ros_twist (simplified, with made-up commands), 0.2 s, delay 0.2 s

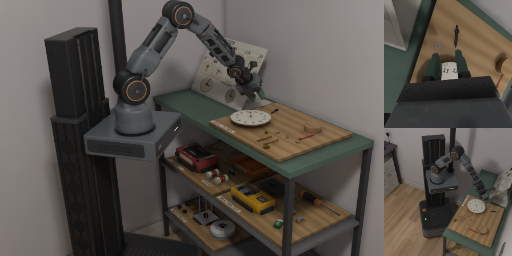R 456 395 100, 40 46 -80, 92 -14 38, 32. Base. Camera 793 -1488 765, -30 87 -39, 95 31 -4

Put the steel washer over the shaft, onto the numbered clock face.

twist: {linear: {x: 0.006, y: 0.029, z: -0.011}, angular: {x: 0.10, y: 0.22, z: -0.11}}
gripper: {position: 0.032}
cmd_vel: {linear: {x: 0.000, y: 0.000}, angular: {z: 0.00}}
